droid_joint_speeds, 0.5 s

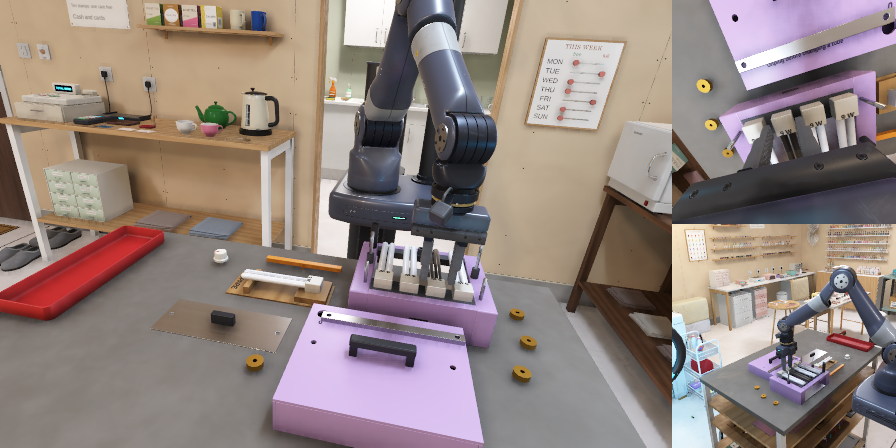R joints -19 45 81 0 54 19, 523 162 978, -1 -1 -100, 1 -100 1, 34. Torso joints 591. Base. Camera 1094 84 1290, -91 -16 -39, -20 98 6

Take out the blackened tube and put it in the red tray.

[0.00, 0.03, 0.01, 0.00, -0.05, 0.00, 0.69, 0.000, 0.000, 0.000, 0.000]
